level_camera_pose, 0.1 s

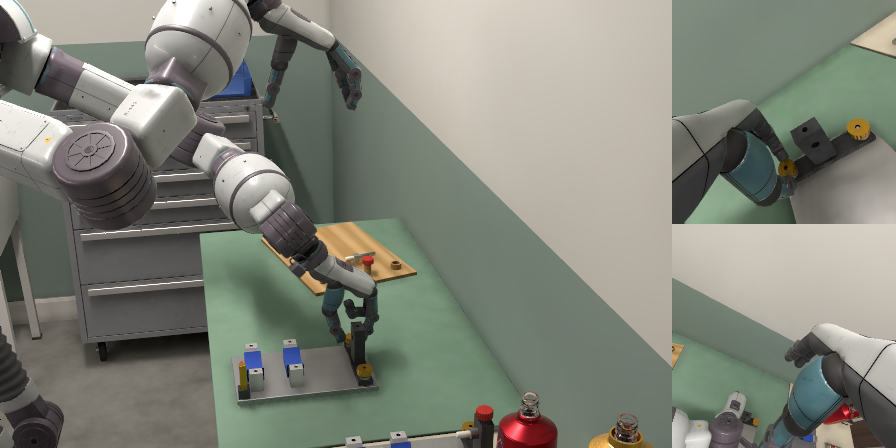R -51 369 1521, 0 100 0, 100 0 3, 119, tips 21 -14 152, 30 130 154, 6 130 155. L 19 844 1539, 0 100 1, -98 0 -19, 11, tips 21 -35 153, 24 -78 155, 9 -55 88. Camera 892, -1 37 93, 100 2 0
R487592630500600500600500503119t500500500i500500500m500500500 L505711635500600501402500481011t500500500i500500500m500500500

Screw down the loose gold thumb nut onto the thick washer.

L505711635500600501402500481000t498488498i502512498m500500499
